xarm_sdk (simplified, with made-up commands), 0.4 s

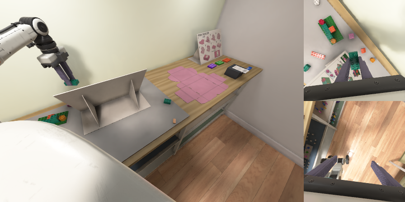R 332 -360 306, 0 0 -100, -16 -99 0, 128. L 346 686 206, 1 0 -100, 85 52 1, 30. Base. Head 30 46. Camera 140 40 563, 60 35 -72, 50 -87 0
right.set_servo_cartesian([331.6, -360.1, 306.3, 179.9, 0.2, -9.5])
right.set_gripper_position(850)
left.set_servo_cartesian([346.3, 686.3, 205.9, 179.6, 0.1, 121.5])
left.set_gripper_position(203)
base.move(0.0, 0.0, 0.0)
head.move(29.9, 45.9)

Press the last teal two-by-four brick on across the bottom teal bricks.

right.set_servo_cartesian([331.5, -360.3, 306.3, 180.0, 0.1, -9.5])
left.set_servo_cartesian([347.0, 685.3, 205.8, 179.7, 0.0, 121.4])
left.set_gripper_position(0)
base.move(-0.1, 0.0, 11.0)
head.move(29.8, 45.9)
